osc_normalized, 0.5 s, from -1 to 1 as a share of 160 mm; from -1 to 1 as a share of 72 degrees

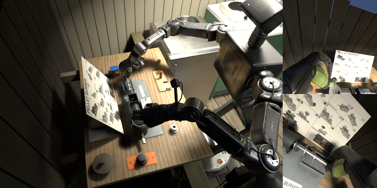R 633 -222 80, -1 0 -100, 99 10 -1, 7, tips 15 35 125, 23 57 125, 6 56 125, -10 43 56, -22 42 51. L 591 226 339, 28 -71 -64, -93 -37 0, 46, tips 15 -16 124, 23 -77 126, 6 -78 125, -10 -40 66, -22 -39 60. Base. Camera 651 668 970, -8 -63 -77, -99 14 0

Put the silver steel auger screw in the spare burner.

[-0.031, 0.279, 0.000, 0.000, 0.004, 0.000, 1.00, 0.000, 0.000, 0.000, 0.000, 0.000, 0.000, 0.000, 0.000, 0.000, 0.000, 0.000, 0.000, 0.000, 0.000, 0.000, 0.001, 0.003, -0.001, 0.000, 0.000, 0.000, 0.03, 0.000, 0.000, 0.000, 0.000, 0.000, 0.000, 0.000, 0.000, 0.000, 0.000, 0.000, 0.000, 0.000, 0.000, 0.000, 0.000, 0.000, 0.000]
